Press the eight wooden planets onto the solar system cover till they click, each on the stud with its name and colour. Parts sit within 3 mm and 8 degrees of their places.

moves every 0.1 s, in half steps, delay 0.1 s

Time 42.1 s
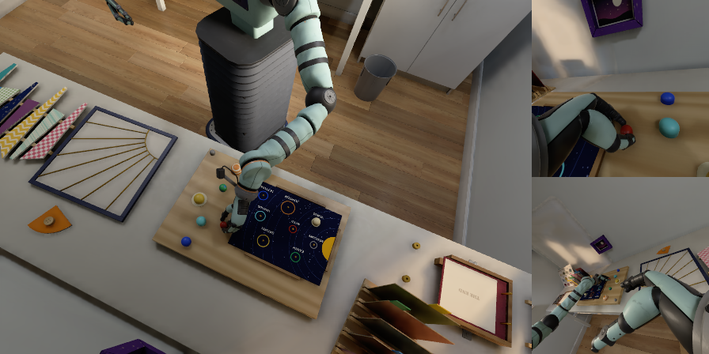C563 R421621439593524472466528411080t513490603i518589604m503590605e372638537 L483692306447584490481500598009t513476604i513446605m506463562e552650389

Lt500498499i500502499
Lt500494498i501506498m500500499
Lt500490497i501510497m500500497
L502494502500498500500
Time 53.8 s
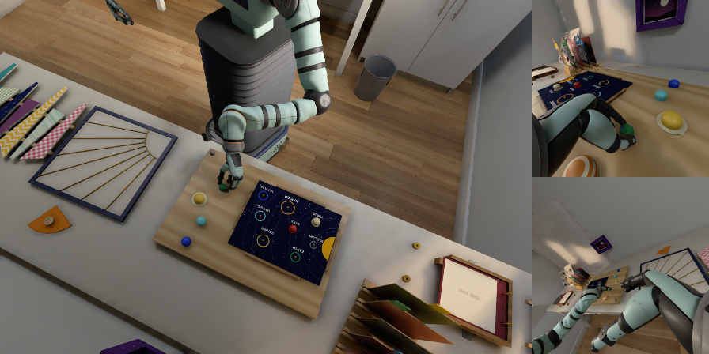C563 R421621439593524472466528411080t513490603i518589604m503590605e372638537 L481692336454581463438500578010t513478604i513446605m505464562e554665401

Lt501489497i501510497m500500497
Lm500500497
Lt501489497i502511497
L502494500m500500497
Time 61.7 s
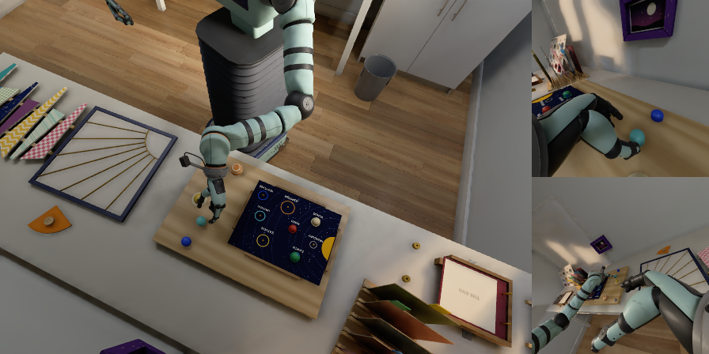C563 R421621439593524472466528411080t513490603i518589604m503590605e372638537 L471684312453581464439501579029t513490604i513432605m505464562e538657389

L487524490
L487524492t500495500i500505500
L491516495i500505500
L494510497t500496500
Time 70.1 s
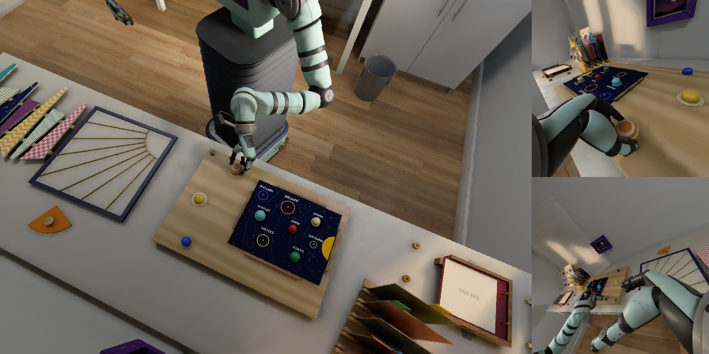C563 R421621439593524472466528411080t513490603i518589604m503590605e372638537 L491692352458583465436500577022t513486605i513439606m505464562e561673415

Lt500488498i501511497m500500497
Lt501487498
Lt501487498i501512498m500500497
L502494500m500500497
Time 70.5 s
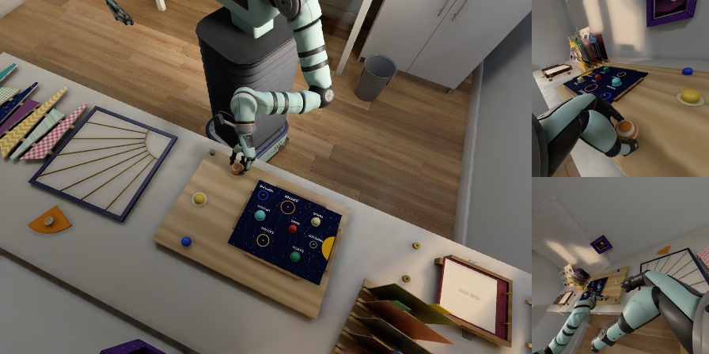C563 R421621439593524472466528411080t513490603i518589604m503590605e372638537 L491692352458583465436500577020t513485604i513440605m505464560e561673415

L506482497500496500500
L515468490500492500500m500500497
L533464476500490500500
L551466462500486500500e512488487
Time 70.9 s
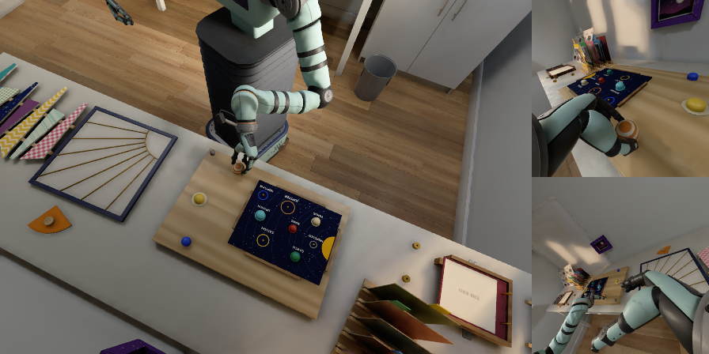C563 R421621439593524472466528411080t513490603i518589604m503590605e372638537 L493687350459583463433500574020t513485604i513440605m505464556e560674415

L562472451500484500500m500500498e518482486
L569478446500482500500e520480486
L571486444500480500500e520478486
L571492444500482500500e520480488
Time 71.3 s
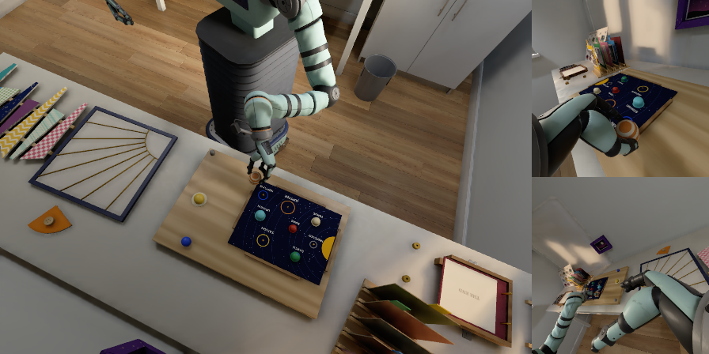C563 R421621439593524472466528411080t513490603i518589604m503590605e372638537 L508682339464584459424499565020t513485604i513440605m505464554e564670413

L571496446498482498500m500499499e520480488
L569502448498482498500e516480488
L562508451498484500500e511482489
L555514458498484500500e507486491
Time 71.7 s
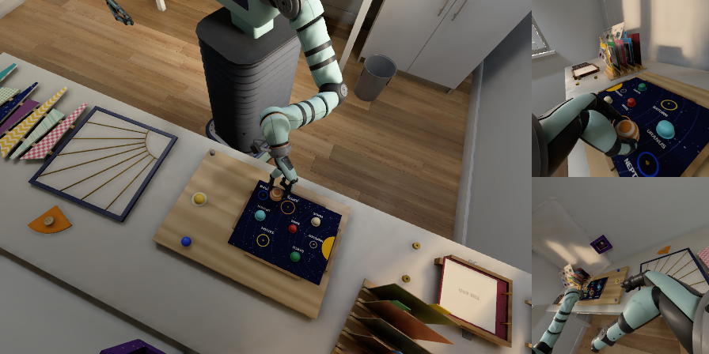C563 R421621439593524472465528411080t513490603i518589604m503590605e372638537 L524683326470584454416500555020t513485604i513440605m505463553e568665410

L537518474500488500500
L520518486500492500500
L509510495
hold
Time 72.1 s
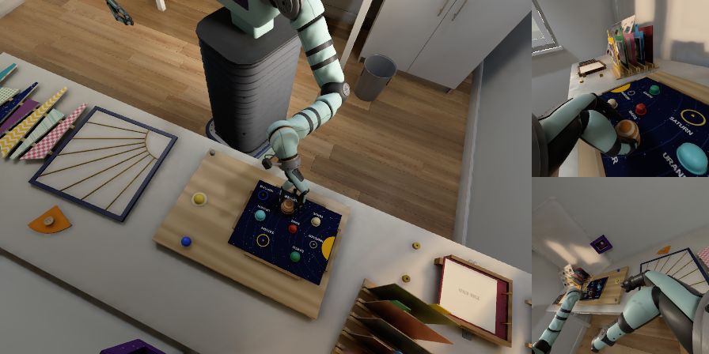C563 R421621439593524472465528411080t513490603i518589604m503590605e372638537 L531688320474584452412500548020t513485604i513440605m505463553e569663409

hold
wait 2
L502498502
L501502504
L501506504
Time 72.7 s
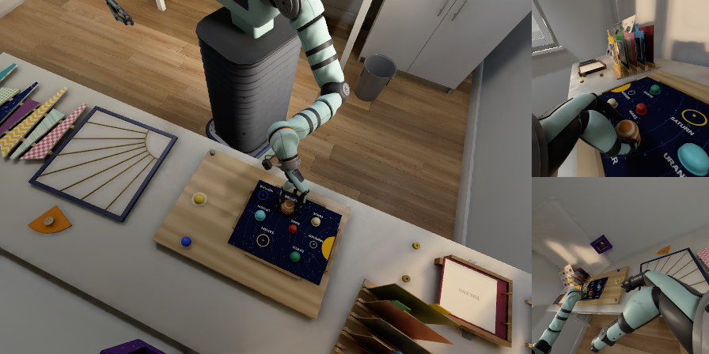C563 R421621439593524472466528411080t513490603i518589604m503590605e372638537 L531688320474584452412500548020t513485604i513440605m505463553e569664409

L500508502
L500504502
hold
hold
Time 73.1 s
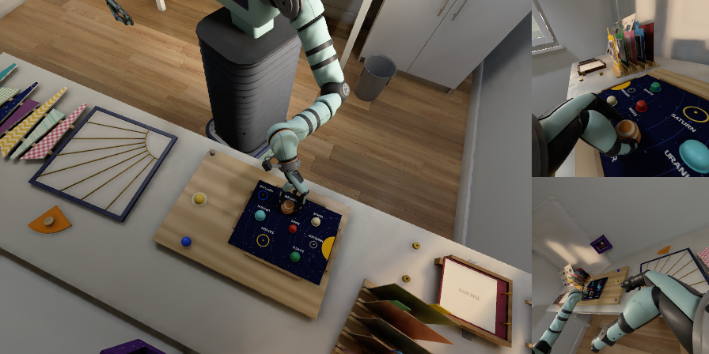C563 R421621439593524472466528411080t513490603i518589604m503590605e372638537 L531690320474584452412500548020t513485604i513440605m505463553e569664410

L500500502t501477494i503522493m500500501
L500502502t504463486i506535484
L502506502t504458480i507540478
L502512502t505457479i508541477
L500516500t504457479m500500499
L500518500
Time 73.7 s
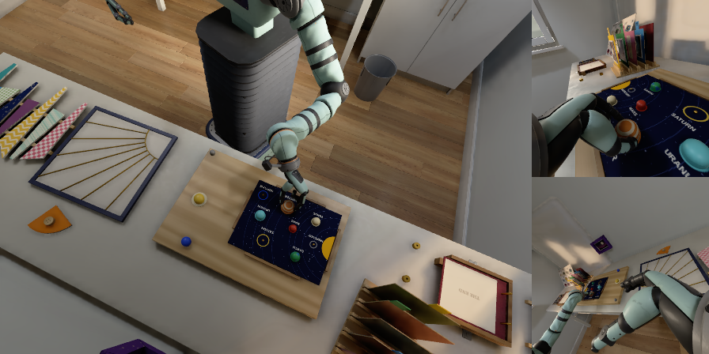C563 R421620440593524472466528410080t513490603i518589604m503590605e372638537 L531690321474583451412500548018t514482604i513440605m505463554e569664410

L502518500
hold
hold
L502512498t502467487i505534485
L502506498t500488497i501513497
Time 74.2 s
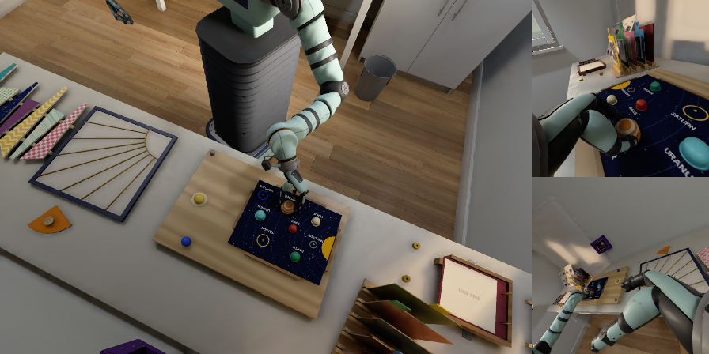C563 R421621440593524472466528410080t513490603i518589604m503590605e372638537 L531690321474583451412501548018t515481604i513439605m505463553e569664410

L502502498t500501500i500499500
L500496500t500501500i500498500
L496480501500504500500t500501500i500498500e505492495
L488462503500508500500t500501500i500498500e505488491
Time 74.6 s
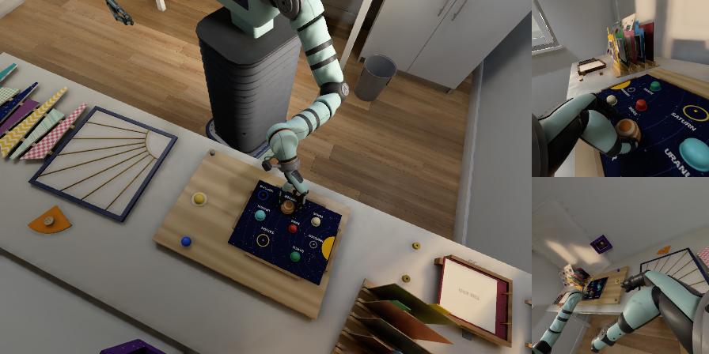C563 R421621439593524472466528411080t513490603i518589604m503590605e372638537 L531690321474584452412500548022t515484604i513438605m505463553e569664410

L465452510500512502500t500506500i500495500m500500501e494492487
L440454515498516502500t499509500i500491500m500501505e480498483
L423464517498518502500t499507500i500493500m500502506e468504480
L411476515498518502500t499504500i500497500m500501506e460508479
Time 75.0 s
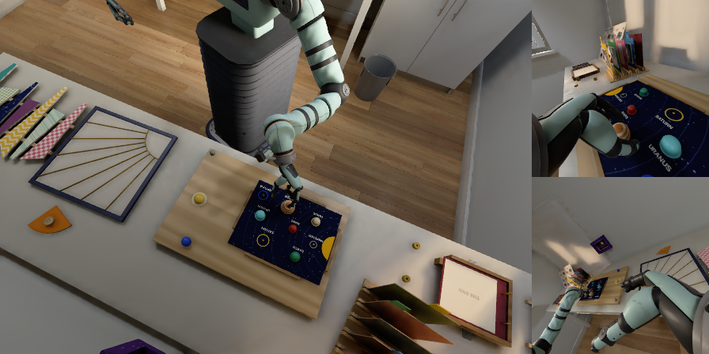C563 R421620439593524472465528411080t513490603i518589604m503590605e372638537 L523682322469583454417500556028t514488604i513433605m505463554e568663408

L407486517498520502500t499501500m500500505e456508479
L407492517498520502500e454508480
L407496517500520502500e452508482
L407500517500520502500e452506482
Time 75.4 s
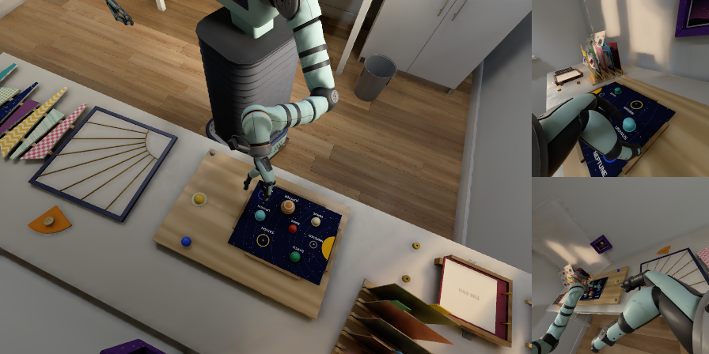C563 R421621439593524472466528411080t513490603i518589604m503590605e372638537 L502679325462582457426500567033t513492604i513429605m505464561e559665403

L407506517498520504500m500500501e454504484
L409508515498520504500e454502484
L418512512500518502500e455500486
L428514509500516502500e461500489
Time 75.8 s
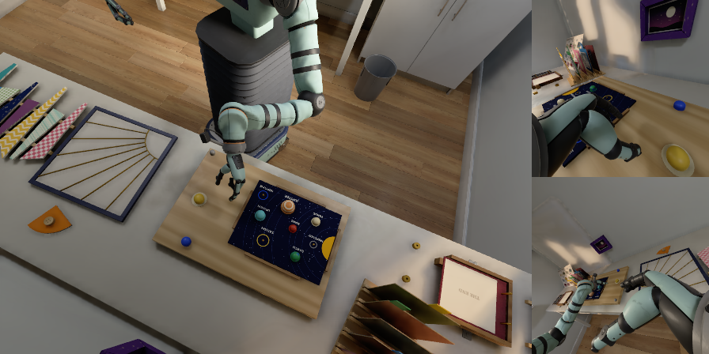C563 R421621439593524472465528411080t513490603i518589604m503590605e372638537 L481680328455581463437500577033t513492604i513430605m505464562e548666399

L447512506498512502500e471498490
L468512502498508502500
L486506500500504502500
hold
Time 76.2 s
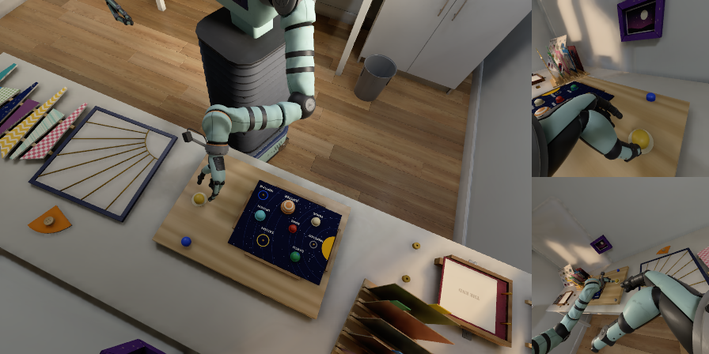C563 R421621439593524472466528411080t513490603i518589604m503590605e372638537 L468684329451581466444501583033t513492604i513430605m505464562e541666397

L502496502
hold
L500498502t500496500i500503500
L494508497t500494500i500505500
L489520493
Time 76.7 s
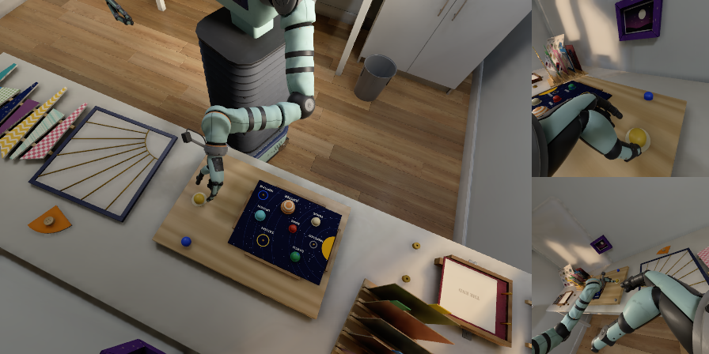C563 R421621439593524472466528411080t513490603i518589604m503590605e372638537 L468685329451580467445500583032t513492604i513430605m505464562e541666397

L487524492t500495500i500505500
L487524492i500505500
L491516495t500496500i500505500
L494508497t499496500i499505500
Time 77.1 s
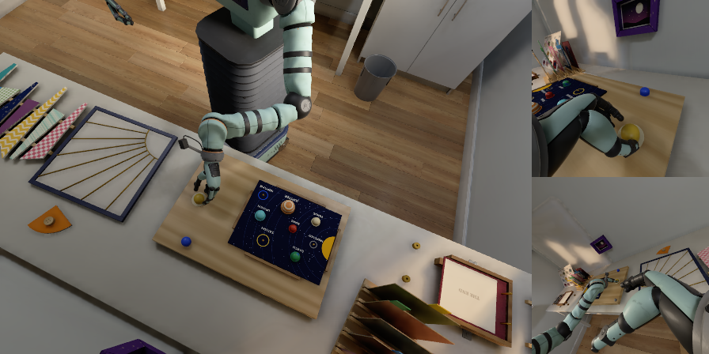C563 R421621439593524472465528411080t513490603i518589604m503590605e372638537 L465690327451580467444500583023t513486604i513436605m505464562e538666397

L498502500i499505500
Lt500496500i500505500
Lt500496500i500506500
Lt500501500i500502500
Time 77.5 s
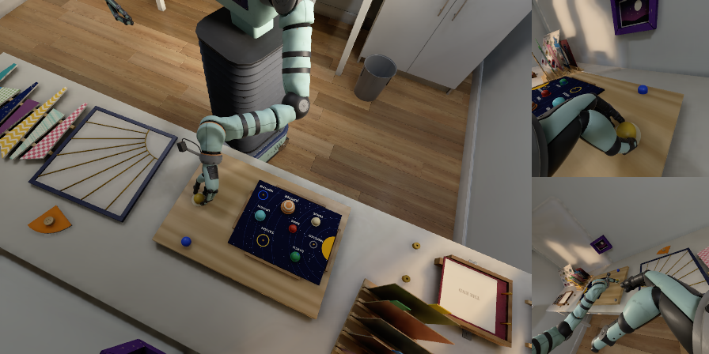C563 R421621439593524472466528411080t513490603i518589604m503590605e372638537 L464692326451580467444500583017t513482604i512441606m505464562e537666397

Lt500496499i501506498m500500499
Lt501491498i502510497m500500497
Lt501487497i502512496
Li501510497m500500497
Lt501487497i501511497m500500497
hold
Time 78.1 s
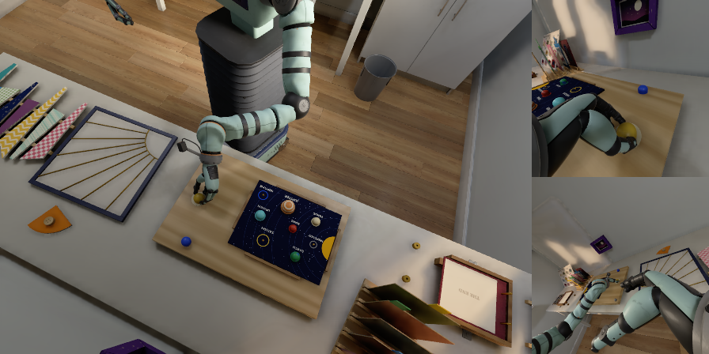C563 R421621439593524472466528411080t513490603i518589604m503590605e372638537 L464692326451580467444500583014t513481604i513444605m506464560e537666397

L502494502m500500497
L508480497500498500500
L520466488500494500500
L541462475500488500500t501488498m500500498e514484488
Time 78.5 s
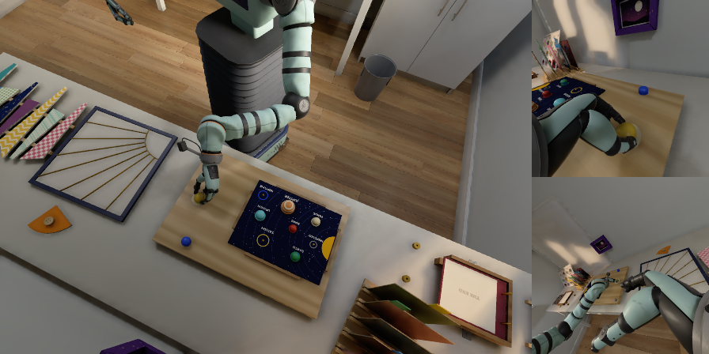C563 R421621439593524472466528411080t513490603i518589604m503590605e372638537 L464690326451580467444500583014t513481604i513444605m506464556e537666397

L563464463500486500500
L576470453500484500500
L583478448500482500500m500499498
L585486446500482500500e530478488
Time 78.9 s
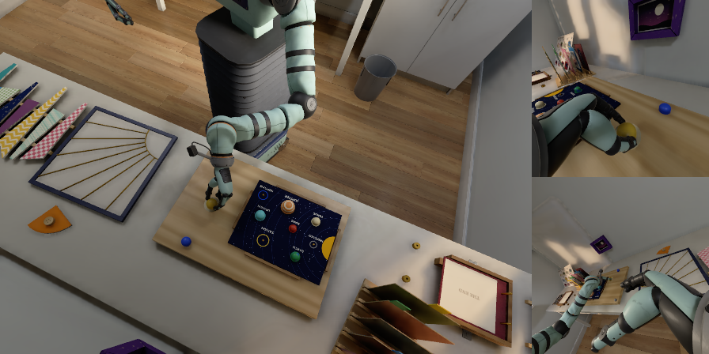C563 R421621440593524472466528411080t513490603i518589604m503590605e372638537 L477683318454580462436500577014t513481604i513444605m506464554e542663395

L585492446498482500500e530476488
L585496446498482500500e525478491
L585502448500484498500e519480490
L576510453500484500500e511484491
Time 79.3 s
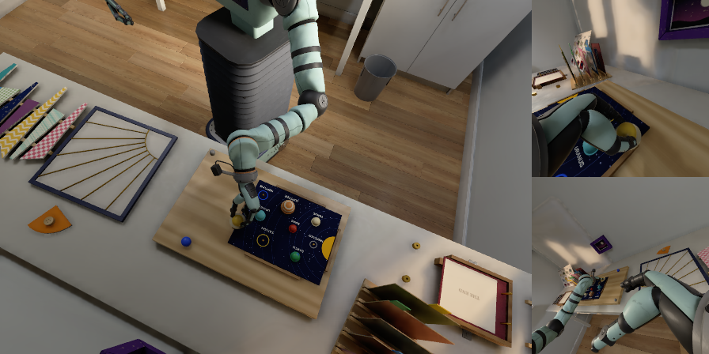C563 R421621439593524472465528411080t513490603i518589604m503590605e372638537 L496682305460580456426500567014t513481604i513444605m506463553e549658393

L563514461498486500500e505488493
L544518473498490500500
L526520487500492500500
L510512497
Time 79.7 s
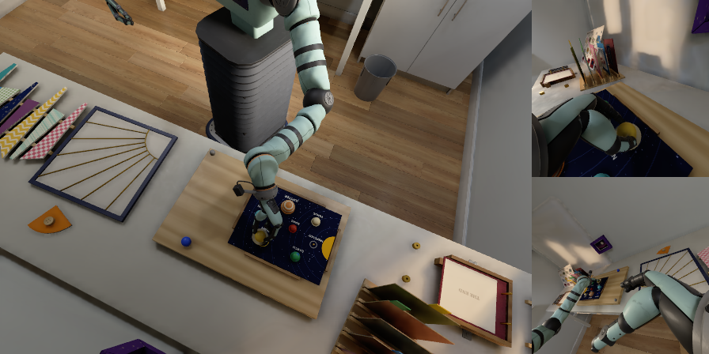C563 R421621439593524472465528411080t513490603i518589604m503590605e372638537 L511686296464580452420500560014t513481604i513444605m506463553e552655391

hold
L500496502
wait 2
L502498502
L502502502
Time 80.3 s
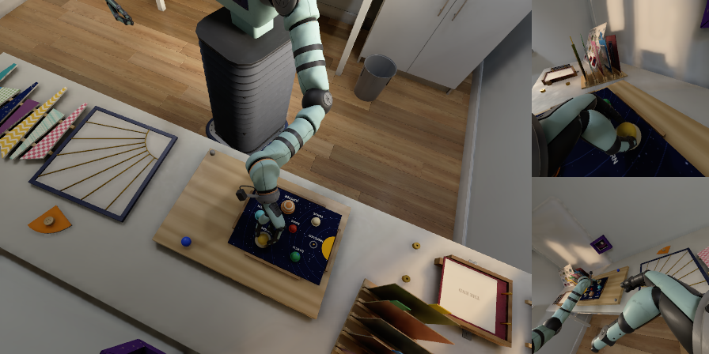C563 R421621439593524472466528411080t513490603i518589604m503590605e372638537 L512688295465580452419500558014t513481604i513444605m506463553e551655391

L501506504
L501508504
hold
hold
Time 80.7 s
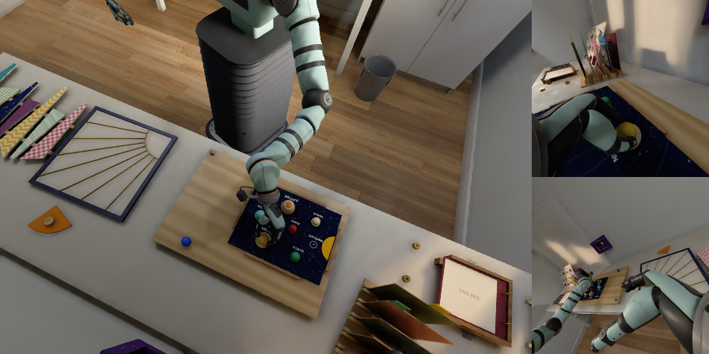C563 R421621439593524472466528411080t513490603i518589604m503590605e372638537 L512690295465580452419500558014t513481604i513444605m506463553e551656392

L500500502t501484496i503515496
L500502502t502471489i505527488m500500501
L500506502t504459479i507538478
L500510502i507538477
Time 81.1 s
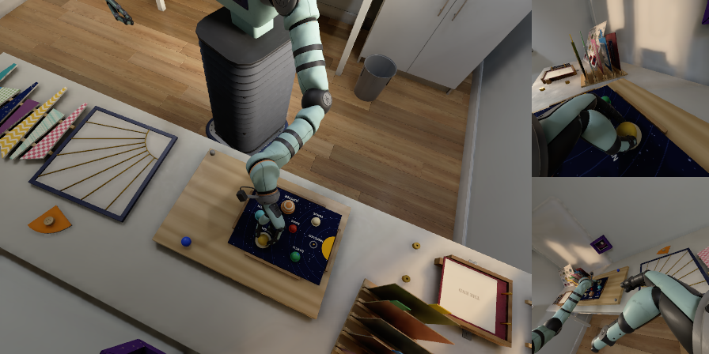C563 R421620440593524472466528410080t513490603i518589604m503590605e372638537 L512690295465580451419500558013t514480604i513445605m506463553e551656392

L500516500t504459478i507539476
L500520500m500499499
hold
hold
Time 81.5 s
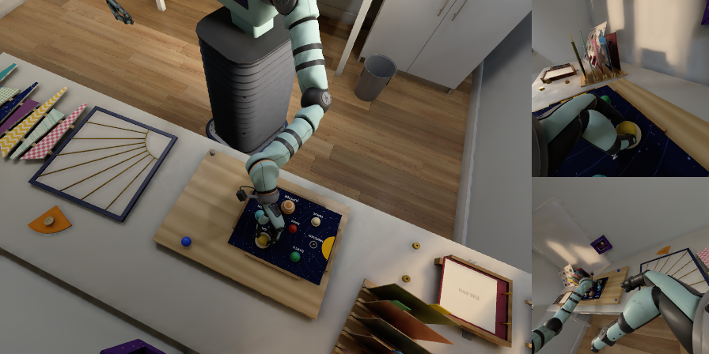C563 R421620440593524472466528410080t513490603i518589604m503590605e372638537 L512690295465580451419500558012t515478604i514444605m506462553e550656392

hold
L502510498t501478492i502523491
L502506498t500501500i500501500
L502502500i501499500
L500494502t500501500i501498500
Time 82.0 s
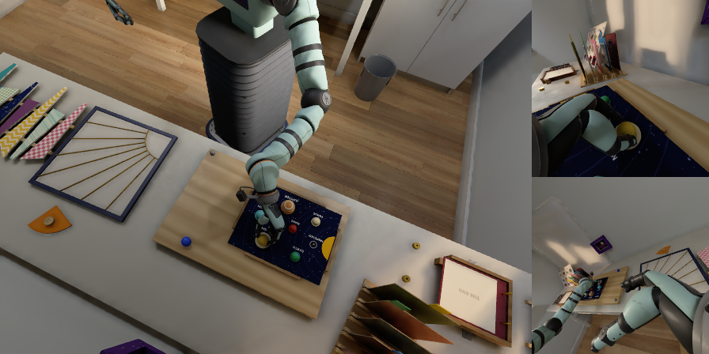C563 R421621440593524472466528411080t513490603i518589604m503590605e372638537 L512690295465580451419500558015t514480604i512443605m506462553e550656392

L496480501500502500500i501498500
L486464502500506500500t500501500i501498500
L463458506500508500500t500508500i501492500m500501504e490486487
L441460507500512500500t499509500i499491500m500500505e474488485
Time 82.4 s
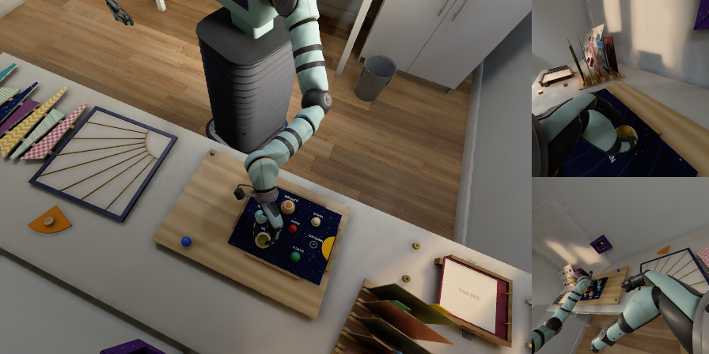C563 R421621439593524472465528411080t513490603i518589604m503590605e372638537 L510686295464581453420500560018t514481604i514440605m506462553e551656391

L425470507500514500500t499507500i499493500m500500505e460494485
L414480508500514500500i499497500m500500505
L410488507500514500500
L410494507500516500500t499500500m500501504
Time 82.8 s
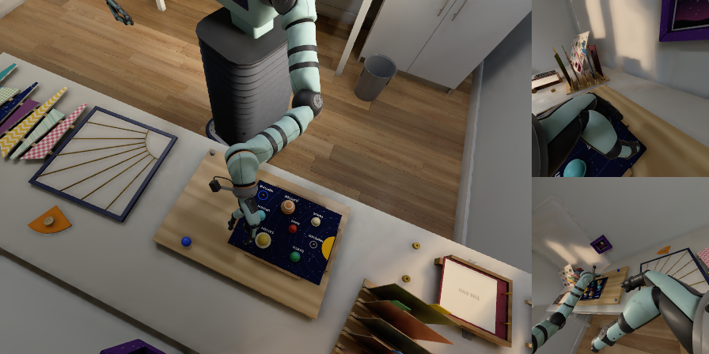C563 R421621439593524472465528411080t513490603i518589604m503590605e372638537 L492681296460581457427500568029t513489604i513433605m506462559e543654388

L412500507500516500500
L414502508500514502500
L421506506500514502500
L431508506500512500500
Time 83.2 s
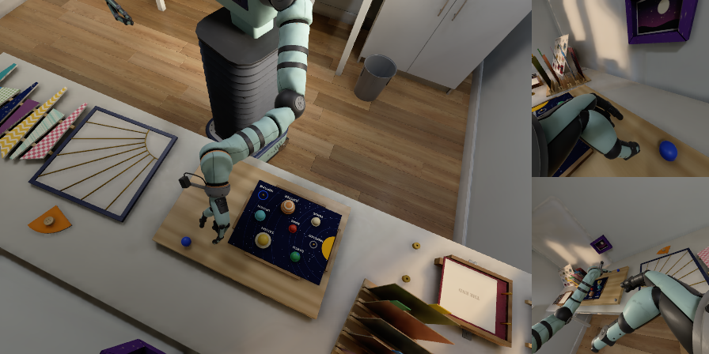C563 R421621439593524472465528411080t513490603i518589604m503590605e372638537 L472682297455581462435500576029t513489604i513433605m506463562e530653386

L449508502498508500500
L468508500498506502500
L486502500500504500500
hold
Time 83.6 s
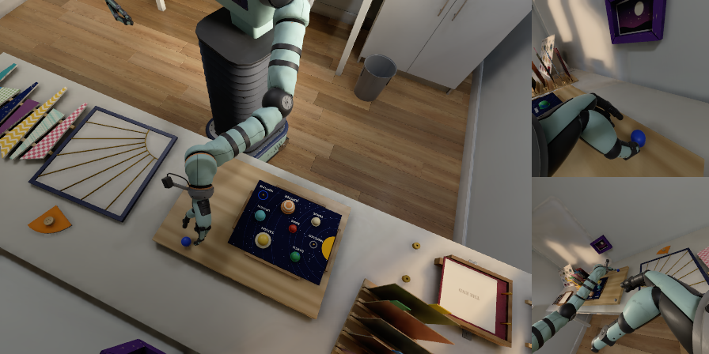C563 R421621439593524472466528411080t513490603i518589604m503590605e372638537 L462684297453581464440500580029t513489604i513433605m506463562e521652386

hold
L496508498t500497500i500503500
L489522493t500495500i500505500
L487526492
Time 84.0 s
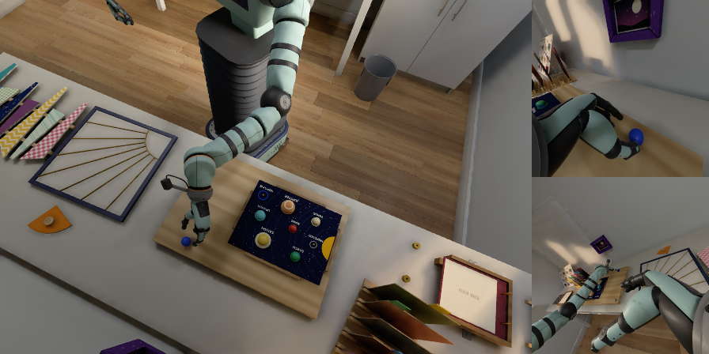C563 R421621440593524472465528411080t513490603i518589604m503590605e372638537 L461686296453581465440500580027t513488604i513434605m506463562e519651385

L489522495t500495500i500505500
L491514495i500505500
L494508497t500497500
L500502502t500497500i500504500
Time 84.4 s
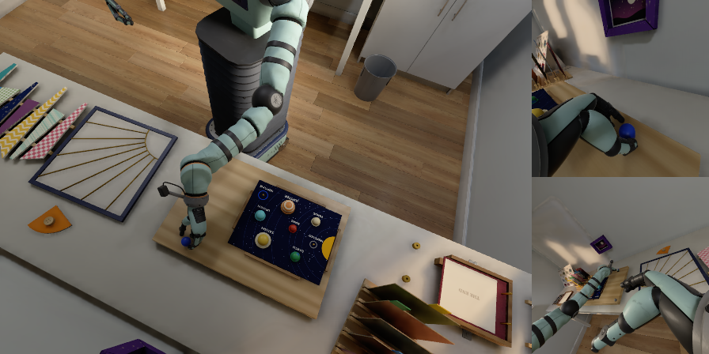C563 R421621439593524472466528411080t513490603i518589604m503590605e372638537 L458691294453581465440500580019t513483604i513440605m506463562e513650386

Lt500497500i500504500
Lt500496500i500504500
Li500505500
Lt500496500i500505500
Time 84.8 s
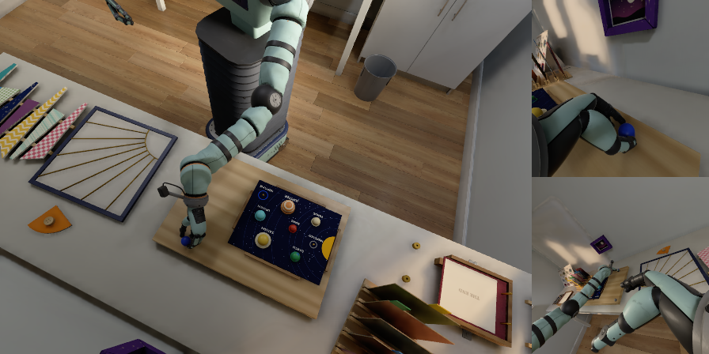C563 R421621439593524472466528411080t513490603i518589604m503590605e372638537 L458692294453581465440500580014t513480604i513444605m506463562e512649386

Lt500497500i500503499
Lt500493499i501507498m500500498
Lt500490498i501510497m500500497
Lt500490497
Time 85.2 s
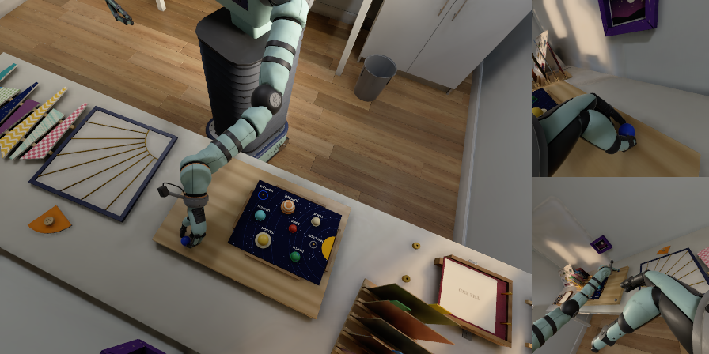C563 R421621439593524472466528411080t513490603i518589604m503590605e372638537 L458692294453581465440500580012t513479605i513446605m506463561e512649386

Lt500488497i501511497m500500497
L504494502t501487497i502512497m500500497
L509482507500498502500
L520468515500496502500m500500497e531506496
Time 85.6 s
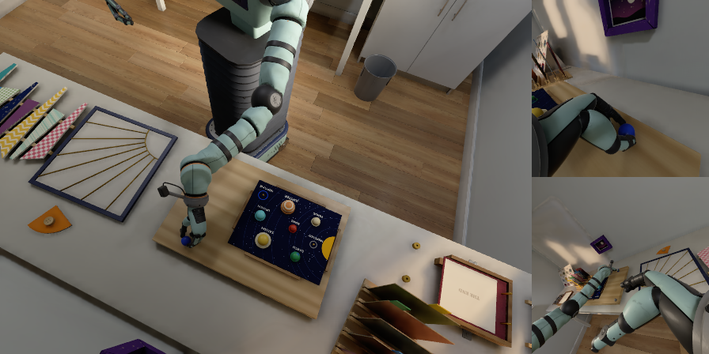C563 R421621439593524472466528411080t513490603i518589604m503590605e372638537 L458691294453581464440500580011t513478604i513446605m506463558e513649386

L541460527500492500500i502512496
L559462542500490500500m500500498
L573470549500490500500m500500498
L578478552500490500500
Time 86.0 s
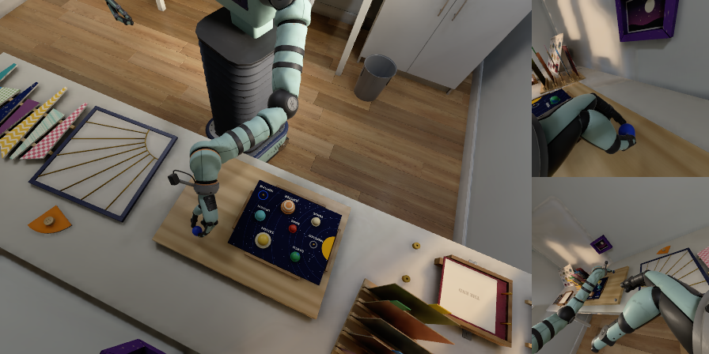C563 R421621439593524472466528410080t513490603i518589604m503590605e372638537 L468684301455580461435500576011t513478604i513446605m506463555e525654387

L580484554500488500500e575528525
L582490554500488500500m500499498
L582494554500490500500
L584498555500488500500
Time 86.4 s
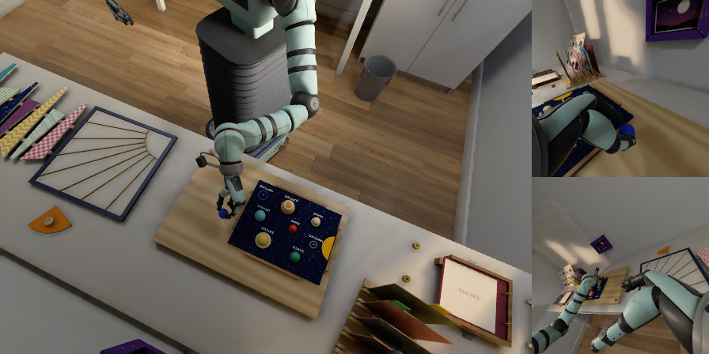C563 R421621439593524472466528410080t513490603i518589604m503590605e372638537 L486681313458580458429500571011t513478605i513446605m506462553e543661393

L584502555502488498500e565518542
L582506554502488498500e565512544
L573514549500490500500e555512545
L561520542500490500500e545512542
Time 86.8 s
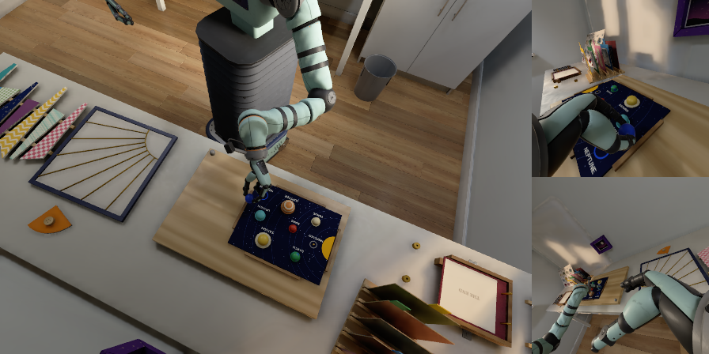C563 R421620439593524472466528410080t513490603i518589604m503590605e372638537 L504682325462580454424500564011t513478605i513446605m506462552e558665404

L543522529500492500500
L524522517500494500500
L511512507
hold
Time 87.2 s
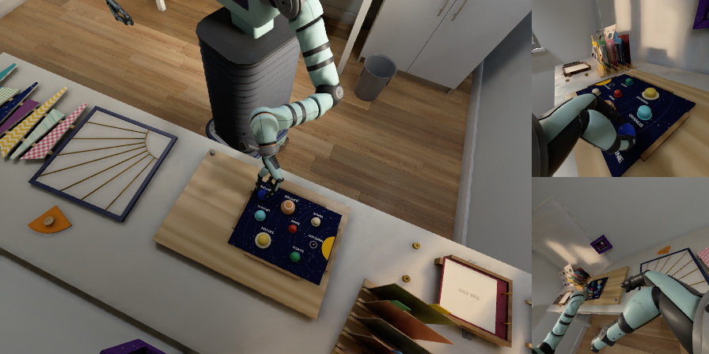C563 R421621439593524472466528411080t513490603i518589604m503590605e372638537 L512688330464580452420500561011t513478605i513446605m506462552e566668411

hold
L502496502
hold
L502500502
L502502502
L502506502
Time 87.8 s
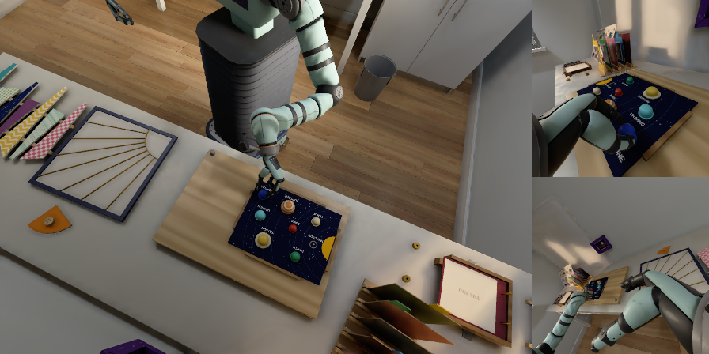C563 R421621439593524472466528411080t513490603i518589604m503590605e372638537 L512688330464580452420500560011t513478605i513446605m506462552e566668412

L500508502
L500504502
hold
L502498502
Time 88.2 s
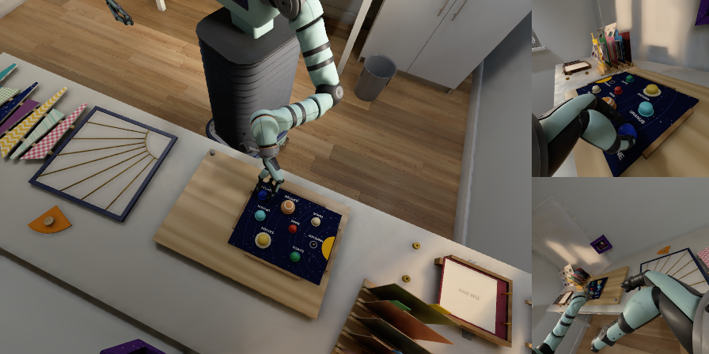C563 R421621439593524472466528411080t513490603i518589604m503590605e372638537 L512690330464580452420500560011t513478605i513446605m506462552e566668412

hold
Lt501483495i502516495m500500501
L500500502t503470488i505528487m500501502
L500502502t505459477i508538476
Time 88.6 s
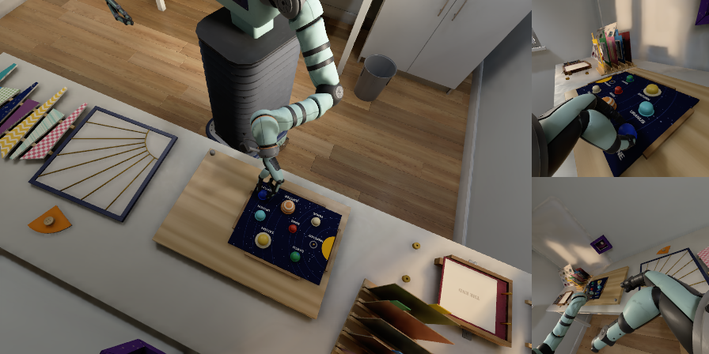C563 R421621439593524472466528411080t513490603i518589604m503590605e372638537 L513690330464580452420500560011t513478604i513447605m506462553e566668412

L500506502t505459477i509538475m499500500
L500512502t505459477i509539475
L502516500i509539474m500499499
L502520500
